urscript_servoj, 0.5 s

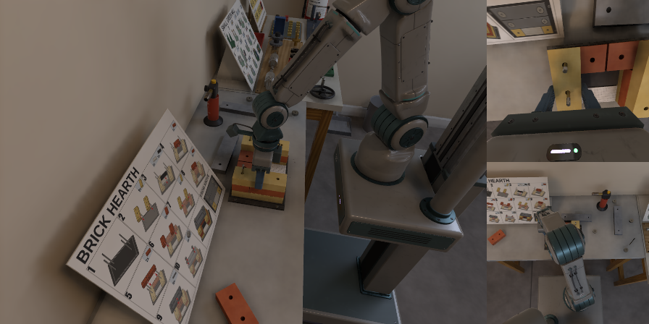R joints -24 18 0 127 0 35 24, 415 156 77, 1 0 -100, 1 -100 0, 49. Torso joints 513. Base. Camera 397 753 683, 8 -73 -68, -98 -17 6
servoj([-0.4111, 0.3103, 0.0043, 2.2121, -0.0058, 0.6140, 0.4130])
rq_move(142)
set_torso([0.513])
set_base([0.000, 0.000, 0.0000])

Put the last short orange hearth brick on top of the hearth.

servoj([-0.4130, 0.2716, 0.0054, 2.1963, -0.0059, 0.6683, 0.4157])
rq_move(107)
